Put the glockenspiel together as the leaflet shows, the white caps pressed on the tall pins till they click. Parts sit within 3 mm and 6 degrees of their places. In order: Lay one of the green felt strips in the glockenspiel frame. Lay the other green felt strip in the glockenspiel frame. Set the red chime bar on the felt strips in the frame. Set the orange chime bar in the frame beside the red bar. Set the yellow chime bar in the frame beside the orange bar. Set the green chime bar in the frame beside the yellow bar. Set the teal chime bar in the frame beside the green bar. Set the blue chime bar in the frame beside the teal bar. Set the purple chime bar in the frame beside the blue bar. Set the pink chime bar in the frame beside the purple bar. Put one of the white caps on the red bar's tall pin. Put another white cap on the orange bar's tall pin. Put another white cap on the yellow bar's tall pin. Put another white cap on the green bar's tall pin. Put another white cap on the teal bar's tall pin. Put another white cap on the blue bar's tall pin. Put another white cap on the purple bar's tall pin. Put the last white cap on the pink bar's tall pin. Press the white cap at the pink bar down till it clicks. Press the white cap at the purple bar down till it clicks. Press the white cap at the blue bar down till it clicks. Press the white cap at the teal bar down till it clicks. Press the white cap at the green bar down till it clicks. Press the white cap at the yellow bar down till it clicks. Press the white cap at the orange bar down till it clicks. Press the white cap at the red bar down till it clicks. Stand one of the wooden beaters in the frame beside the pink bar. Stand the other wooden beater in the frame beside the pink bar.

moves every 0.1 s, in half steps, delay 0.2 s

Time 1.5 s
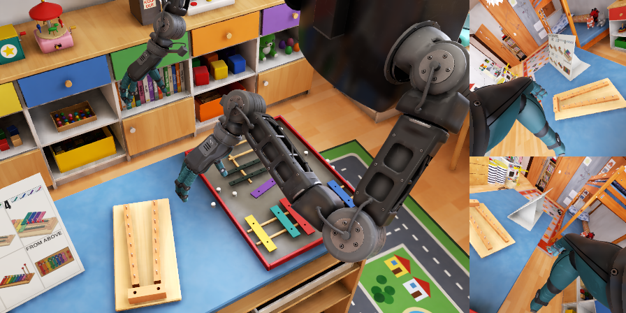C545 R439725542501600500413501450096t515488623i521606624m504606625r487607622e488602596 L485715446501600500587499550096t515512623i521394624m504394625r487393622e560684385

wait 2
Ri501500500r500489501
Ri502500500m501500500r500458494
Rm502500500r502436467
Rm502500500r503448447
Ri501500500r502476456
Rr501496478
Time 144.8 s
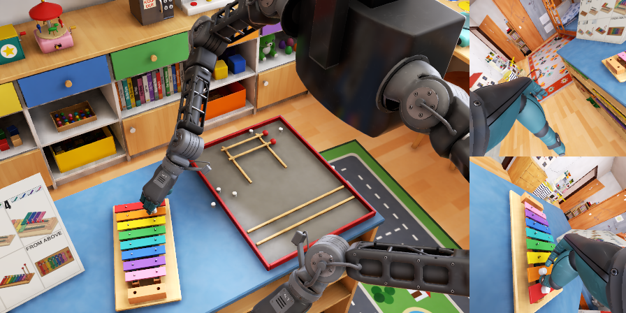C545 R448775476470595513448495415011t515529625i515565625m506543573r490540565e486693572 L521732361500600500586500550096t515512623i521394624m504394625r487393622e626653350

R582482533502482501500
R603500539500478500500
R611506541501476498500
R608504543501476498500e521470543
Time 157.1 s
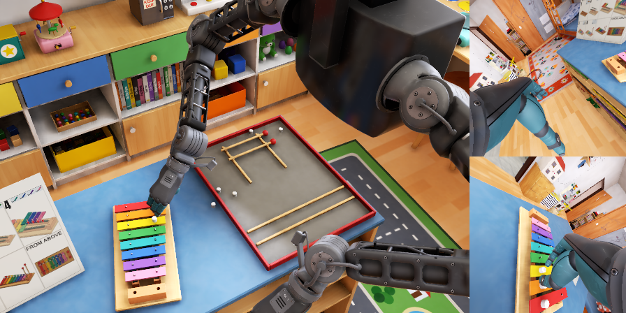C545 R456770471472596509459496409011t515528625i515566626m507543573r490540566e484692572 L521732361500600500586500550096t515512623i521394624m504394625r487393622e626653350

R597508560492504485500e528470556
R595506560492504483500
R597506560492504483500
R599508561492504483500
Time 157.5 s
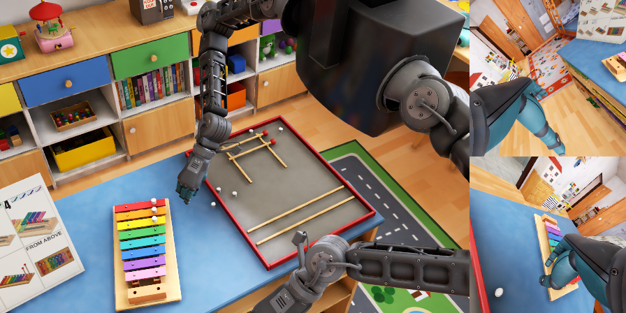C545 R476771483482598504455496411011t515528625i515566626m507543574r490540566e491687584 L521732361500600501586500550096t515512623i521394624m504394625r487393622e626653350

R596512558494504486500
R589516554494504486500
R571526543495504488500
R544538529496502493500
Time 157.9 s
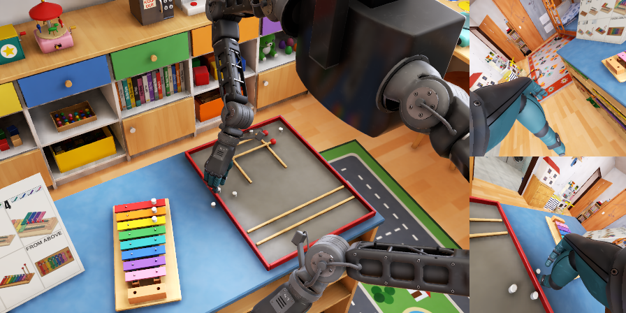C545 R497773495493600499452496412011t515528625i515566626m507543574r490540566e497680594 L521732361500600501586500550096t515512623i521394624m504394625r487393622e626653350

R519536514
R507520504499500498500
hold
hold
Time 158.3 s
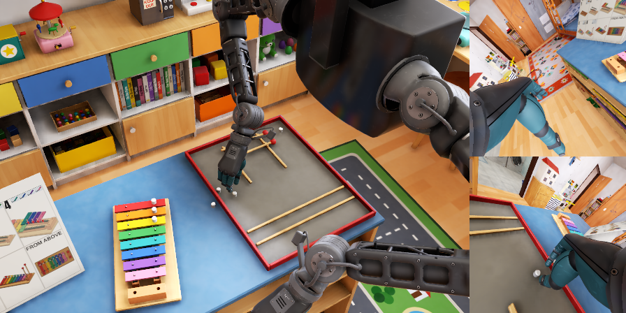C545 R505779500498600497451496413011t515528625i515566626m507543574r490540566e502680597 L521732361500600500586500550096t515512623i521394624m504394625r487393622e626653350

hold
R504506495
R507514491
R507522491
R503526497
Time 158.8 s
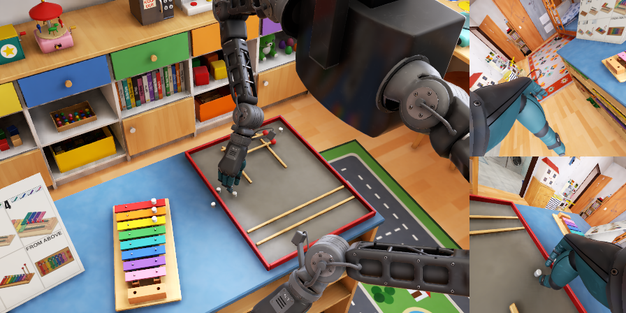C545 R506780500498600497451496413011t515528625i515566626m507543574r490540566e503682596 L521732361500600500586500550096t515512623i521394624m504394625r487393622e626653350

R502524501
R500518500
R500510500
Re493500496
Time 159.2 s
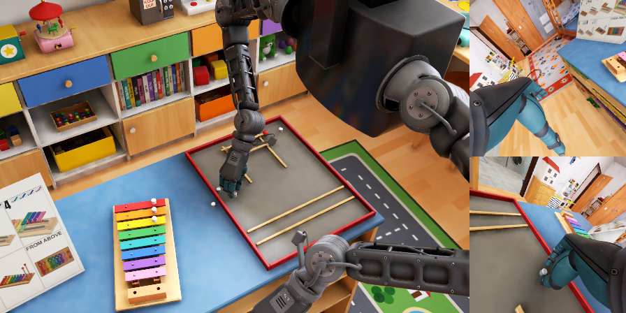C545 R506785499498600497451496413011t515528625i515566626m507543574r490540566e505685595 L521732361500600500586500550096t515512623i521394624m504394625r487393622e626653350

hold
hold
hold
R500502500
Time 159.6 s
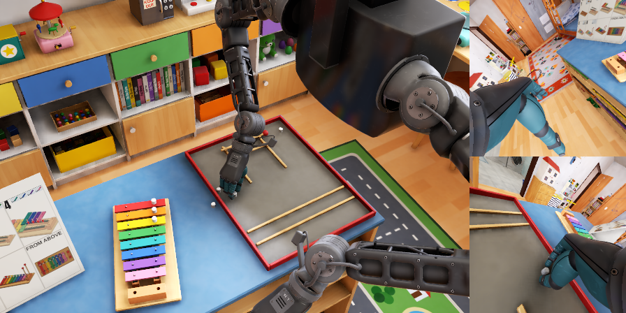C545 R506786499498600497451496413011t515528625i515566626m507543574r490540566e504685594 L521732361500600500586500550096t515512623i521394624m504394625r487393622e626653350

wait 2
Rt499505500i500494500
R498500499502500501500
Rt500506500i501494500
Rt500506500i501493500
Rt500505500i501494500
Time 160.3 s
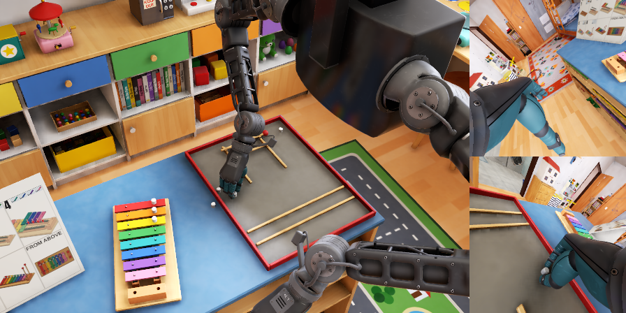C545 R506786499498600498451497413005t515532625i515561626m507543574r490540566e503685594 L521732361500600500586500550096t515512623i521394624m504394625r487393622e626653350

Rt500504499i500496499
Rt501509497i501492496m500500498r500500498
R500496500t501514495i502487495m500500497r500500497
R498472499i502487495
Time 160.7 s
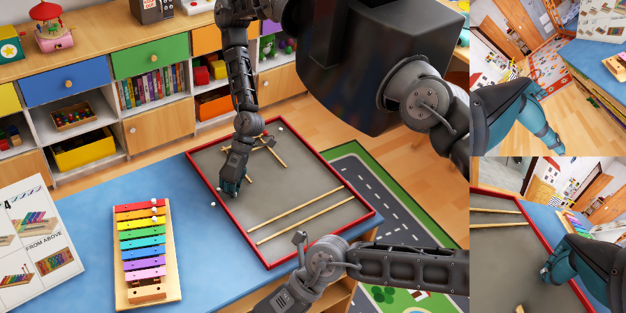C545 R506786499498600498451497413003t515533625i516559627m507544574r490540566e503685594 L521732361500600500586500550096t515512623i521394624m504394625r487393622e626653350

R491446493t502514495i503486495m500500497r500500497
R465444476m500500497r500500497
R438458456i502486495m500500497
R419474440m500500497r500500497
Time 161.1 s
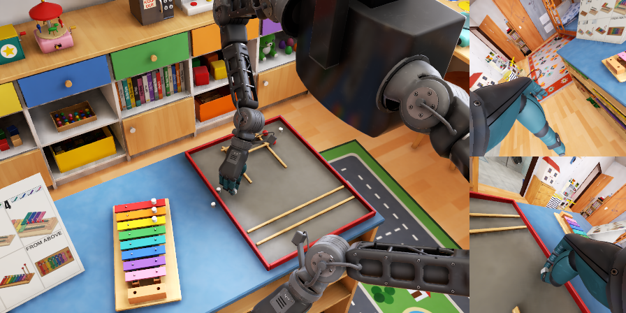C545 R505779498498600498451497413001t514535624i516558626m507544570r490540562e500681595 L521732361500600500586500550096t515512623i521394624m504394625r487393622e626653350

R412482436
R410486435m500500497r500501497
R408488437e457516453
R410488435m500500497r500501498e456514450
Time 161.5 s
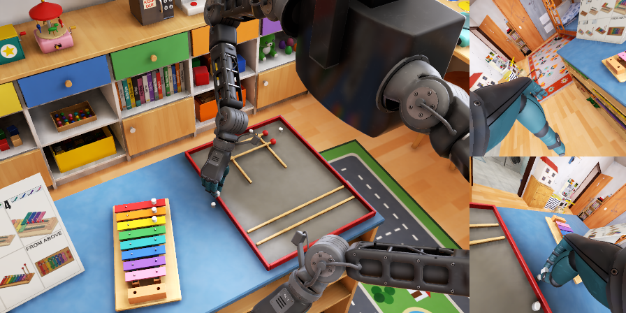C545 R488774486498600498451497413001t514535624i516558626m507544567r490540559e493684588 L521732361500600500586500550096t515512623i521394624m504394625r487393622e626653350

R410486435e458514449
R412488436e461514446
R411488438m500501498r500501499e462510444
R411490438e462508442
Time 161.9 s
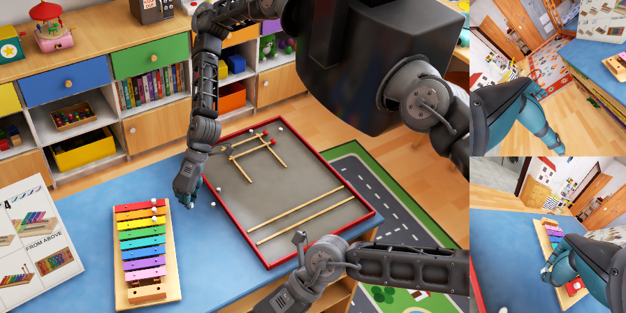C545 R470771473498600498451497413001t514535624i516558626m507544564r490542557e485687577 L521732361500600500586500550096t515512623i521394624m504394625r487393622e626653350

R417494441e464508442
R439512458e478512452
R465526478e493514467
R488524492e500510484
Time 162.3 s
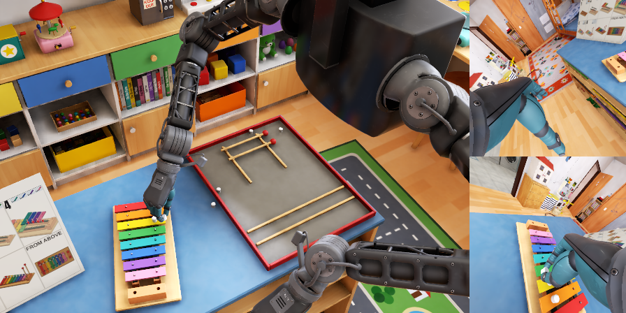C545 R452770461498600498451497413002t514535624i516558626m507545562r490542556e478689565 L521732361500600500586500550096t515512623i521394624m504394625r487393622e626653350

Re502504494
hold
hold
hold
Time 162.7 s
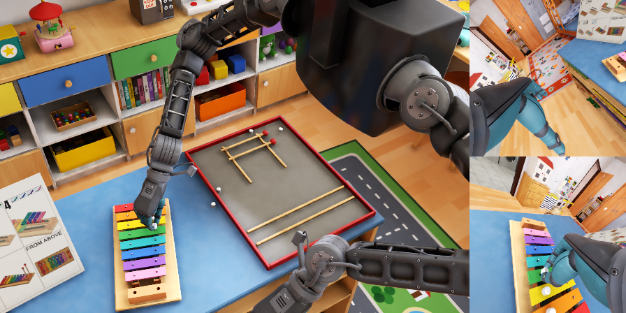C545 R449774459498600498451497413002t514535624i516558626m507545562r490542556e478691563 L521732361500600500586500550096t515512623i521394624m504394625r487393622e626653350

R502504501499502504500
R502508501498502506500
R502510501499500504500
R500510500t503513496r500501500
R498508499
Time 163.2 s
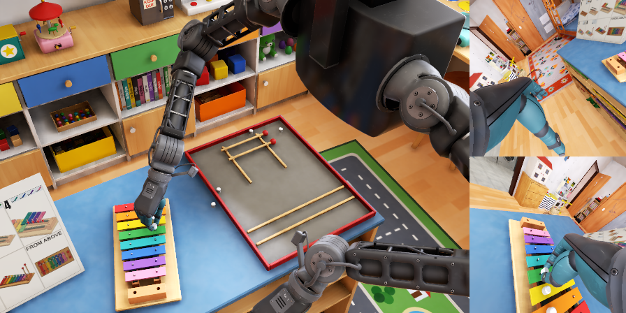C545 R449775459496600497450496413002t514535624i516558626m507545562r490542556e479692564 L521732361500600500586500550096t515512623i521394624m504394625r487393622e626653350

R500508500
R502506501
hold
R500500500
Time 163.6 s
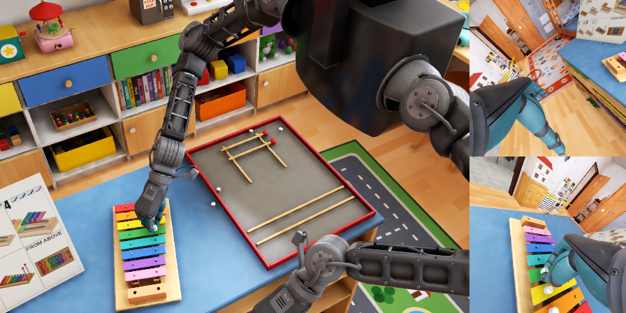C545 R449777459496600497451495413002t515535624i516558626m507545562r490543556e479693563 L521732361500600500586500550096t515512623i521394624m504394625r487393622e626653350

hold
Rt502510497i501490497
Rt501503499i501496499
Rt500499500i500501500
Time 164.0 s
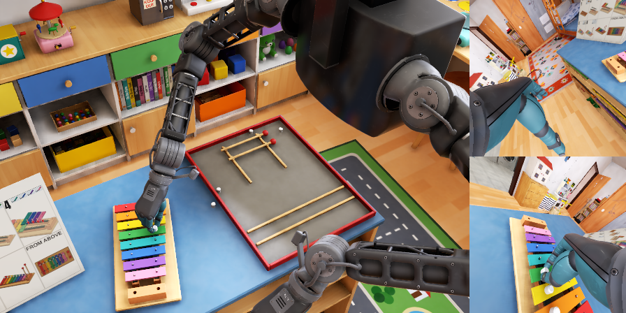C545 R449777459495600497451495413002t515535624i516558626m507545562r490543556e479693563 L521732361500600500586500550096t515512623i521394624m504394625r487393622e626653350

Rt500497500i500503500
Rt500495500i499505500
Rt500494500i499507499m500499505r500498504
Rt500496500i499505499m500499504r500497506
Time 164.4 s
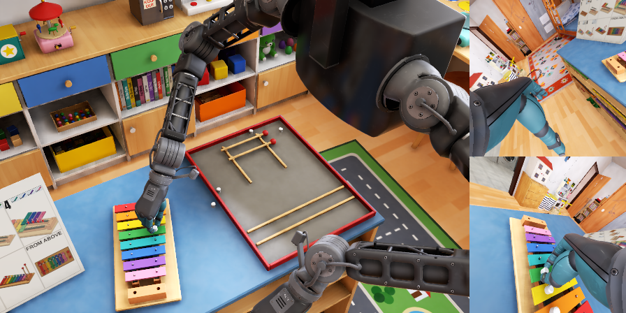C545 R449777459495600497451495413005t515533624i516560626m507545562r490543556e479693563 L521732361500600500586500550096t515512623i521394624m504394625r487393622e626653350

Ri500502500m499499508r500497507
Rm499500505r500499506
Rr500500504
Rm500500502
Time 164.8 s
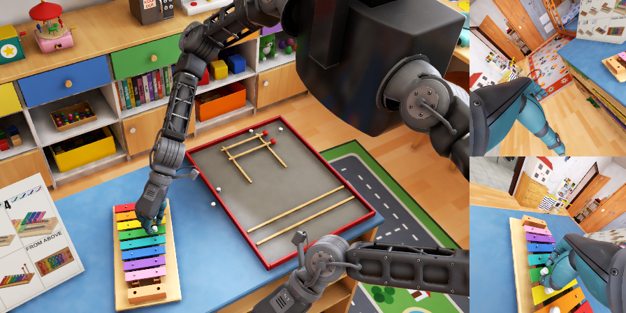C545 R449777459495600497451495413012t515528624i515566625m507543569r490540562e479693563 L521732361500600500586500550096t515512623i521394624m504394625r487393622e626653350

R500496500m500500502r500500501
R502488501m500500502r500500501
R505472504500494500500m500500502
R512460510501486498500m500500502
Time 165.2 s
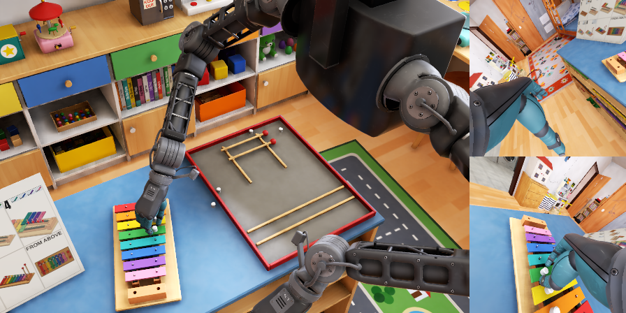C545 R450777459496600497451495413012t515528624i515566626m506543571r490540565e479693563 L521732361500600500586500550096t515512623i521394624m504394625r487393622e626653350

R524470519501476496500m500500502
R532490526502468494500
R539504530502462492500
R538504529502462492500
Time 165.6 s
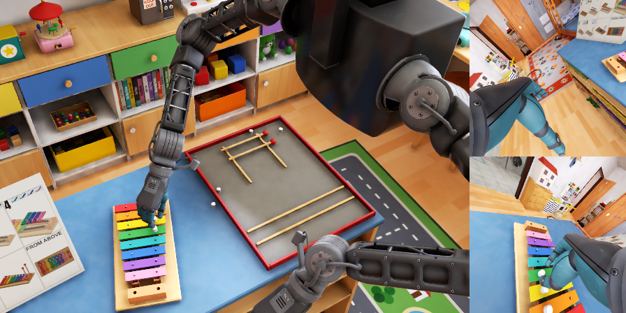C545 R453770462497600497462496408012t515528624i515566626m506543574r490540566e476685568 L521732361500600500586500550096t515512623i521394624m504394625r487393622e626653350

R537502531502462492500
R538502529502462492500
R538504529502462492500e476460497
R538504529502462492500
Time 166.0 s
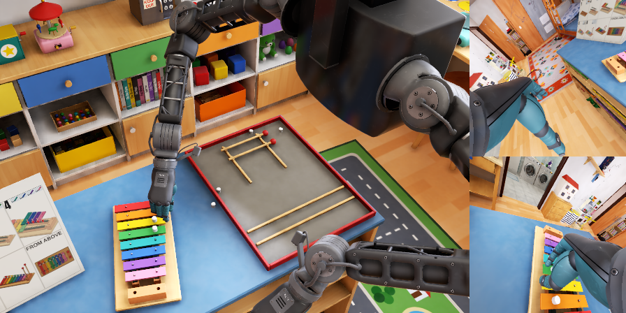C545 R461771468503600498488499401012t515528624i515566626m506543574r490540566e472677570 L521732361500600500586500550096t515512623i521394624m504394625r487393622e626653350

R537504531502462492500
R539504530503462490500
R540504528502460492500
R540502528500460492500
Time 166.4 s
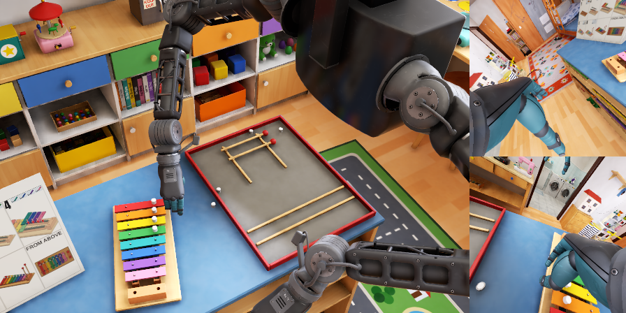C545 R468771474507600501511500401012t515528624i515566626m506543574r490540566e469672570 L521732361500600500586500550096t515512623i521394624m504394625r487393622e626653350

R539502530500462492500
R538504529502462492500
R538504529502462492500
R538504527502462492500
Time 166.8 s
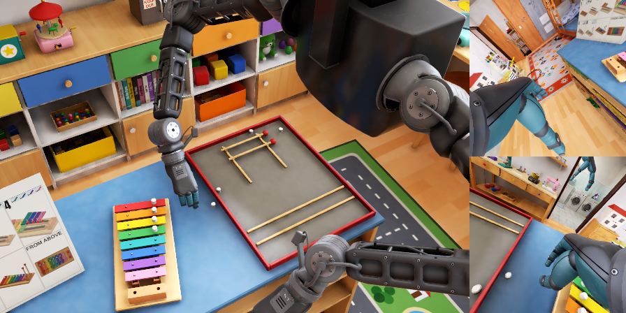C545 R477772480512599504538499407012t515528624i515566626m506543574r490540566e470673571 L521732361500600500586500550096t515512623i521394624m504394625r487393622e626653350

R538508527502462492500e495504488
R535516524502466494500
R524530517501476496500
R514540510503486497500
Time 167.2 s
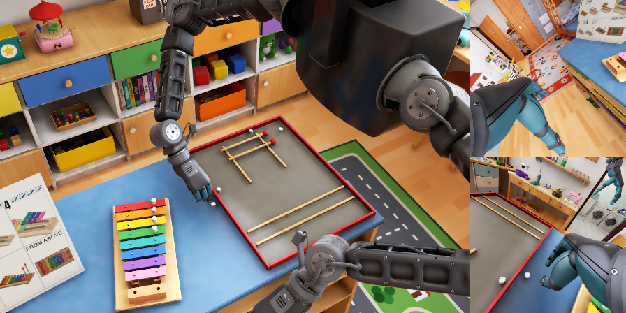C545 R486773487516598509564497423012t515528624i515566626m506543574r490540566e470675569 L521732361500600500586500550096t515512623i521394624m504394625r487393622e626653350

R507530504502494499500
hold
hold
hold
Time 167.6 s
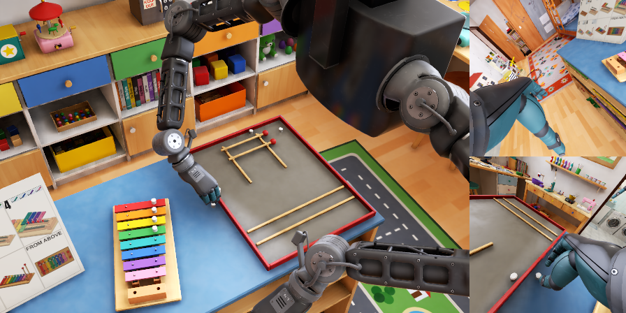C545 R488779488517598512571496429012t515528624i515566626m506543574r490540566e470678566 L521732361500600500586500550096t515512623i521394624m504394625r487393622e626653350

R500500500
R503502503
R507504506
R509506507
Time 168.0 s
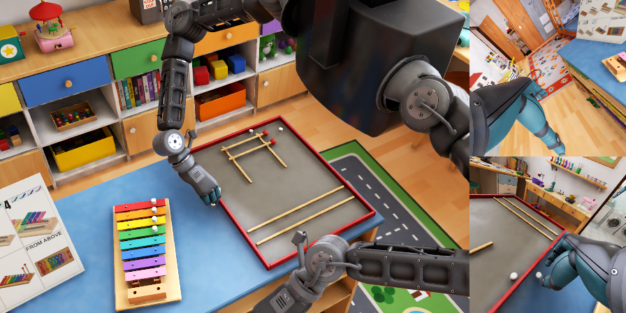C545 R488779488516598512571497429012t515528624i515566626m506543574r490540566e470678566 L521732361500600500586500550096t515512623i521394624m504394625r487393622e626653350

R505508504
R501510502
R500512500
R500512500
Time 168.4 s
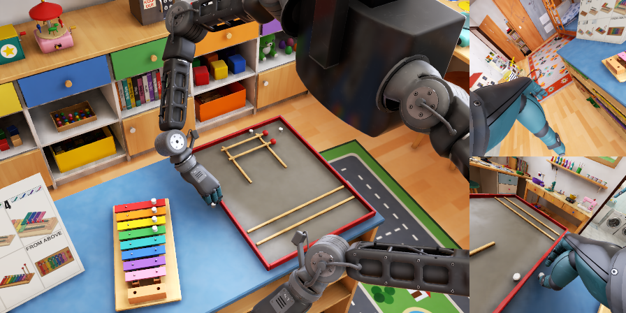C545 R489781490516598512571497429012t515528624i515566626m506543574r490540566e471678567 L521732361500600500586500550096t515512623i521394624m504394625r487393622e626653350

R502512499
R500512500
R500512500
R498512499
